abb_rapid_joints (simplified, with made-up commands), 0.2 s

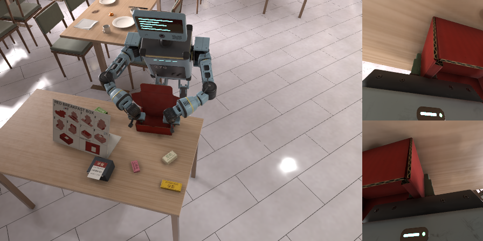R joints 109 26 -92 79 100 -94 -126, 502 -140 21, -37 1 -93, -2 -100 0, 9. L joints 109 18 -92 72 101 -96 -127, 507 100 22, -39 1 -92, -2 -100 0, 9. Torso joints 370. Base. Camera 1657 312 1410, -65 -9 -76, -13 99 0
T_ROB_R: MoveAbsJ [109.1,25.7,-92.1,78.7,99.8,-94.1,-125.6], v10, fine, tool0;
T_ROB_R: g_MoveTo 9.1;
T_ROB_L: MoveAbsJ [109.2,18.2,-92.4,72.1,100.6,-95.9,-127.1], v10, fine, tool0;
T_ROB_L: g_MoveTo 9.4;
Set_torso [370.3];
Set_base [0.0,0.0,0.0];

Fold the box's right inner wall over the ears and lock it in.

T_ROB_R: MoveAbsJ [108.9,25.3,-92.3,77.5,100.3,-94.9,-126.5], v30, fine, tool0;
T_ROB_R: g_MoveTo 0.0;
T_ROB_L: MoveAbsJ [107.5,17.2,-92.8,69.0,101.2,-96.2,-128.9], v80, fine, tool0;
T_ROB_L: g_MoveTo 7.8;
